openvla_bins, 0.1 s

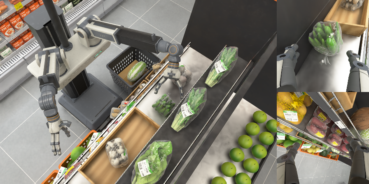R -393 267 1143, 15 89 42, -10 44 -89, 125, tips 0 -72 145, 12 71 147, -12 71 146. L 171 11 1228, -12 96 25, -95 -18 25, 126, tips 0 74 146, 12 -73 147, -12 -73 147. Camera 1196, 3 -44 -90

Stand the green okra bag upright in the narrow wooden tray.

128 128 128 128 128 128 254 128 128 128 128 128 128 128 128 128 125 134 130 128 128 129 240 128 128 128 128 128 128 128 128 128
